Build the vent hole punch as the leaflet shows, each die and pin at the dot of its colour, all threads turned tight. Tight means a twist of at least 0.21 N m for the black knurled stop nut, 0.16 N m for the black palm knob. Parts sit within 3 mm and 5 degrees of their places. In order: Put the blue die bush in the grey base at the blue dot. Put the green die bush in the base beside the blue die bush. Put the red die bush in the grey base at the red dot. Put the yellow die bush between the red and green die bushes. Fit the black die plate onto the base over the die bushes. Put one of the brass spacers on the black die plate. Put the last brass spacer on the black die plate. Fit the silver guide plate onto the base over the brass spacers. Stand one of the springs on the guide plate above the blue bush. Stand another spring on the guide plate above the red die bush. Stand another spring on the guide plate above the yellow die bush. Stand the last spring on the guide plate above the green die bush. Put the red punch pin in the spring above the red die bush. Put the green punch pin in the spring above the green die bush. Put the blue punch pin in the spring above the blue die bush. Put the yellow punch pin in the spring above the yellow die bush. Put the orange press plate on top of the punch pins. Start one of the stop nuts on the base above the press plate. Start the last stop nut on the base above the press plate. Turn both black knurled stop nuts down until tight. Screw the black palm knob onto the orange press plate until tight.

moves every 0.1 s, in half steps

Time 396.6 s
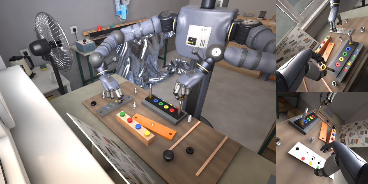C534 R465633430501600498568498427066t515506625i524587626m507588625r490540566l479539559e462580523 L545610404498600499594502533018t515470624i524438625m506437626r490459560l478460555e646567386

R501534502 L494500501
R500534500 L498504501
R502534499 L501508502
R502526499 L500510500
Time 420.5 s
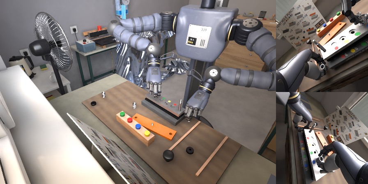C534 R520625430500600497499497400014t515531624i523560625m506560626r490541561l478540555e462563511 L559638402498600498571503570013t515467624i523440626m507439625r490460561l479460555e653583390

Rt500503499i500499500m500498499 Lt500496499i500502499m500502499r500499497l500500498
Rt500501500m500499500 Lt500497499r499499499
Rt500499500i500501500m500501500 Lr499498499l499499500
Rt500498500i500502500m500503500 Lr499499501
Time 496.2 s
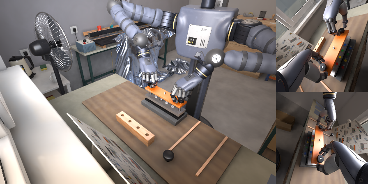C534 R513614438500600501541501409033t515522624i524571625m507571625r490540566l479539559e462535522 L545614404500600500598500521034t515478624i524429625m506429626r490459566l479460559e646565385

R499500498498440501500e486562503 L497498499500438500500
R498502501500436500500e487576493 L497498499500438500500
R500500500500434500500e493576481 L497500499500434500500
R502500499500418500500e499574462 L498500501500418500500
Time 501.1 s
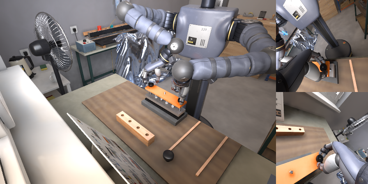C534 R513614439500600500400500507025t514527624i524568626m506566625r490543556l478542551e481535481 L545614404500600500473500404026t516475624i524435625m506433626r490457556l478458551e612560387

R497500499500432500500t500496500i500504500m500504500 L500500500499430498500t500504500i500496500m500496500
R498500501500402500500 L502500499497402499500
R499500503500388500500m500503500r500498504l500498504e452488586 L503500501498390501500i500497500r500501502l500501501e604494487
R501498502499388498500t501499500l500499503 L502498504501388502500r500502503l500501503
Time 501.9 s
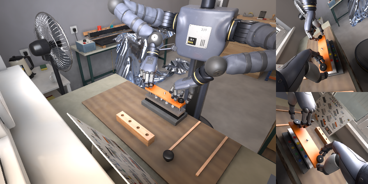C534 R513614438500600500472500404033t515523624i524571625m506571625r490541563l478540557e465532512 L545614404501600500588499453034t516478624i524429625m506429626r490459562l479461556e643552385

R497500499500432500500r500500502l500500502e494488546 L499500503500432500500r500500502
R498500496500438500500r500500502l501499502 L498500501501436502500t499500500r500500502l501500502e505456506
R499500498500446500500r500500502 L500500500501446502500r500500502
R500500500499454498500 L500498500500454500500l500500502e490480503
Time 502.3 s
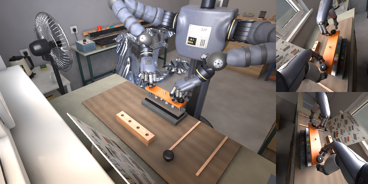C534 R513614438500600501518501402034t515522624i524571625m506571625r490541565l479539559e465528519 L545614404500600500600500497033t515477624i523429625m506429626r490459565l479461558e645544386

R500500500499456498500r500499501 L498500501499456498500r500501501l500500501
R499498498500456500500e508484494 L498500501500454500500r500501501
R498498496498456501500e489526506 L500500500500454500500
R501500497500452500500e472570515 L500500500500450500500
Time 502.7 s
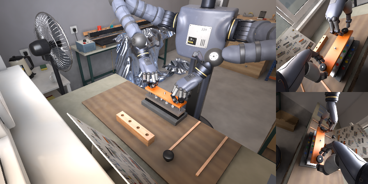C534 R513614438500600500548500412034t515522624i524571625m506571625r490540566l479539559e466527519 L545614404500600500596500529033t515477624i523429625m506429626r490460566l478461559e642543386

R500502500500446500500e469590514 L497500499500446500500
R499502503500442500500e477590503 L496500500500444500500
R500500500500436500500e484586490 L498500501500438500500
R502500499500416500500 L500500500500418500500
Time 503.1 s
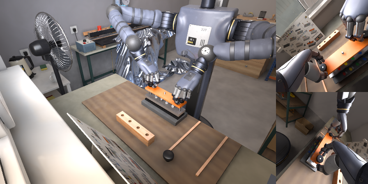C534 R512614438500600500579501439034t515522624i524571625m506571625r490540566l479539559e461545520 L545614404500600500576500565033t515477624i523429625m506429626r490460566l478461559e634544385

R502500499500396500500 L497500499500398500500e396496509
R501500497499388498500 L496500497499388498500
R501500497500386500500e527520405 L497500499499386498500e391510520
R503500501500386500500 L500502500501386497500e397486531
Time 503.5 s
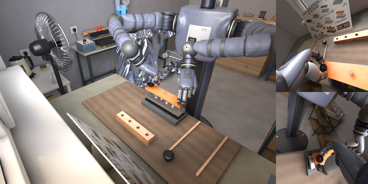C534 R513614437500600500599500513034t515522624i524571625m506571625r490540566l479539559e464553504 L544614404500600500508500600033t515477624i523429625m506429626r490460566l478461559e613545387

R504498500500392500500t500504500i500496500m500495500 L502500499501392497500t500495500i500504501m500506500e408454541
R503500501501420502500 L502498499499418498500e437452535
R500500500499450503500t500504500m500495500 L500498500500450500500t500495500i500505500m500506500e462464527
Rt500504500i500496500m500496500 L500498500500480500500t500498500m500502500
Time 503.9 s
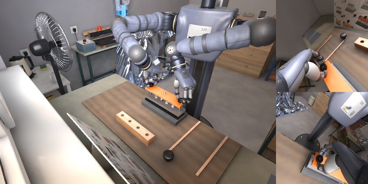C534 R513614437501600500575499567027t515525624i524568625m506567625r490540566l479539559e470554490 L544614404500600500450500586026t515474625i523433626m507433626r490460566l478461559e599537394

R500500500501500502500t500499500 L498500501500500500500t501491498i500505499m499506498r500500499l501500499
R500500500501516502500t500501500i500501500m500499500 L498500501500516500500t502483495i499508498m499510496r500500497l501500497
R498500501500534500500t501512497i499496499m500495498r500500498l500500499 L501500502500536500500t503480494i499509497m499511495
R498500501498568501500t502523493i498490497m500490495r500500497l500500497e473496552 L501500502500568500500t502483495r500500497
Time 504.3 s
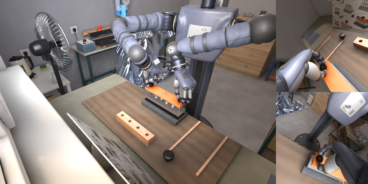C534 R513614437500600500581500559024t515526624i524567625m506565625r490540566l479539559e469554492 L544614404500600500459500591022t516472624i524436625m506434626r490460564l479461557e600536394

R498500501500598500500t503527490i498486496m499487494l501500497 L501500502500598500500t500487496i499507498m500509497r500500497l501500498
R498500501500612500500t503522493i498488497m499489496r500500497e463488594 L501498502500612500500i499506499l501499498
R498500501500616500500t504524492i498488496m499489495r500500497l501501497 L501498502500614500500t500486496r500500497l500500498
R499500503500616500500t504523492 L502500504500612500500t500483495i499507498r500500497l500500498
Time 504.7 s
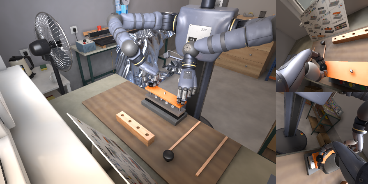C534 R513614437499600501599501486021t514529624i524566625m506564625r490540562l479539556e462552510 L544614404501600500534500594022t516472624i523436625m506434626r490460561l479460555e616533389

R499500503500610500500t504521493i498489497m500490496r500500497e487458579 L502500504501608502500t500485496i499506498l500500498
R499500503498590501500t504517495i499492498m500492497r500501497l500500498 L503498501501590502500t500485496i499507498r500499497l500499498
R499500503498572501500t504519494i499491497l500500498e503448532 L503498501500572500500t500483495m500510496l500499498
R499500503499562498500t504518495r500501497l500500498 L501500502500562500500i499508498
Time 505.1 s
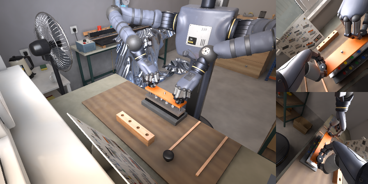C534 R512614438499600500568501427021t514528624i524566625m506563625r490541559l479540553e461543522 L545614404500600499585500552022t516472624i523436625m506434626r490460558l479460552e634534387

R499500503500558500500t503517495i499491498l500501498 L503500501502558499500t500484496r500499499l500499499e532488506
R502500504500554500500t503514496i498492498m500493497r500501498e502486508 L503500501502556499500t499489497i500505498m501507497
R502500504500552500500t503517495i498491498e494518510 L503500501502552499500m500508497r500499499l500499499
R502500504500552500500m500492497r499502499l500501500 L502500499500550500500t500488497i499506498m500509497r499499499
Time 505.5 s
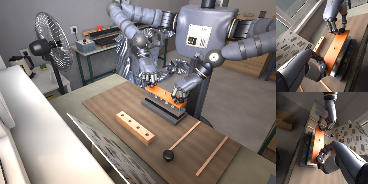C534 R512614438500600500535500406022t514528624i524566625m506564625r490542556l478541551e461540524 L545614404501600500599499513022t515472624i524435625m506433626r490459557l478459551e639531389

R501500502500552500500 L500500500500550500500t500486496i499507498m500510496r499498499e506504499
R503500501500554500500i499490497l500501500 L502500499500552500500e514542488
R503500501500556500500 L502500499500554500500t500488497i499505499m500508497e524574481
R503500501500556500500 L502500499500556500500e513584482
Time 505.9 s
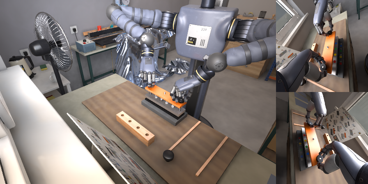C534 R512614438500600500496500400021t514529624i524566625m506564625r490543556l478542551e461543521 L545614404501600500597499476022t515472624i524436625m507434625r490457556l478458551e642538387

R503500501501558502500 L502498499500558500500e502584486
R503500501503574501500 L502500499500574500500e485590488
R503500501502594499500 L504500498501594502500
R503500501502608499500 L503500496501608502500
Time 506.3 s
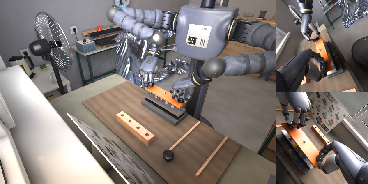C534 R513614438501600500446500416021t514528624i524566625m506564625r490543556l478542551e464543507 L545614404501600500571500430022t515472624i524436625m506434626r490457556l478458551e638555384

R503500501501612502500 L501500497500612500500t499487496i499506498m500509497e408520501
R504500500503614501500e556500392 L499500498500614500500t499486496i499507498m500510497
R504500500503614501500e568462401 L499500498500614500500t500485496
R504500498503594501500e563446427 L499500498500592500500t500484495i499507498
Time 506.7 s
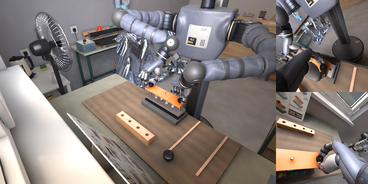C534 R513614438501600499402501482021t514528624i524566625m506564625r490543556l478542551e475542486 L545614404500600501497501400022t515472624i524436625m506434626r490457556l478458551e618559385

R503498496503564501500e547456455 L497498499497562499500e440488515
R501498497503534501500 L496498502497534499500t499485496
hold
Rt505518495
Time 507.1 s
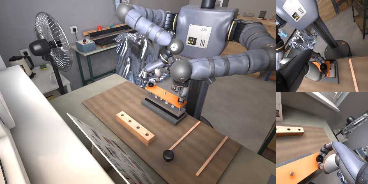C534 R513614438500600500401500512021t513528624i524566625m506564625r490543556l478542551e481536480 L545614404500600501467501406022t516473624i524436625m507435626r490457556l478458551e610558387

hold
Rt505516496i498492498m500492497 Lt498487497i499505499m500507497
Rt502507498i499496499m500496499 L500500500t499494499i499502500m500503499
R502500499500498500500t500499500i500501500m500501500 L502500499498496501500t500501500i500499500m500499500
R502500499500488500500t500498500i501502500m500502500 L502500499498486501500t500501500i500498500m500498500
